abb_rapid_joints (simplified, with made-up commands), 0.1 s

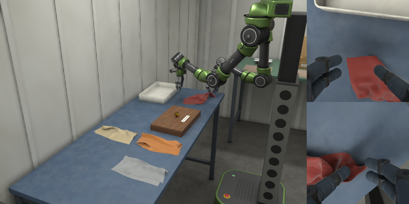R joints 19 -14 121 36 -89 118, 400 -263 908, 0 -1 -100, -66 -75 1, 23, tips 0 -21 146, 12 19 147, -12 19 146. L joints -23 31 77 35 -90 121, 604 -66 987, -1 2 -100, 4 -100 -2, 49, tips 0 34 145, 12 -33 147, -12 -33 147. Torso joints 698. Base. Camera -73 1870 1690, 39 -84 -38, -91 -42 -1
T_ROB_R: MoveAbsJ [18.6,-13.7,121.1,35.6,-89.4,118.0], v10, fine, tool0;
T_ROB_R: g_MoveTo 22.7;
T_ROB_R: Set_thumb [0.0,-20.6,145.6];
T_ROB_R: Set_index [11.5,19.0,146.9];
T_ROB_R: Set_middle [-11.5,19.4,146.5];
T_ROB_L: MoveAbsJ [-22.9,31.4,77.1,34.9,-89.7,120.9], v10, fine, tool0;
T_ROB_L: g_MoveTo 49.5;
T_ROB_L: Set_thumb [0.0,33.9,145.4];
T_ROB_L: Set_index [11.5,-32.6,146.7];
T_ROB_L: Set_middle [-11.5,-32.6,146.6];
Set_torso [698.1];
Set_base [0.0,0.0,0.0];

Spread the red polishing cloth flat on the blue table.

T_ROB_R: MoveAbsJ [19.0,-12.9,122.6,35.8,-91.4,119.0], v60, fine, tool0;
T_ROB_R: g_MoveTo 22.5;
T_ROB_R: Set_thumb [0.0,-20.3,145.5];
T_ROB_R: Set_index [11.5,18.6,146.9];
T_ROB_R: Set_middle [-11.5,19.1,146.5];
T_ROB_L: MoveAbsJ [-22.8,30.4,77.9,35.0,-89.4,120.9], v40, fine, tool0;
T_ROB_L: g_MoveTo 44.3;
T_ROB_L: Set_thumb [0.0,29.4,144.9];
T_ROB_L: Set_index [11.5,-28.6,146.2];
T_ROB_L: Set_middle [-11.5,-29.1,146.1];
Set_base [-0.1,0.0,0.0];
